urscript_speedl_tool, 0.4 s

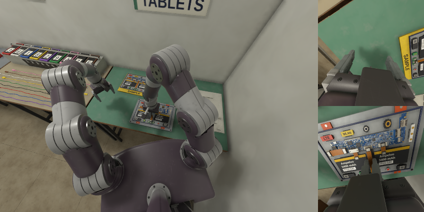R -43 677 348, 0 100 0, 97 0 -24, 11. L -362 629 471, 0 100 1, 75 -1 67, 94. Base. Camera 715, 0 85 52, 100 0 0

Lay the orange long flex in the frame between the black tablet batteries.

speedl(in_tool([0.003, 0.004, 0.007, 0.02, -0.01, 0.00]), a=5) # right
rq_move(236) # right
speedl(in_tool([0.000, 0.000, 0.000, 0.00, 0.00, 0.00]), a=5) # left
rq_move(0) # left
set_base([0.000, 0.000, 0.000])
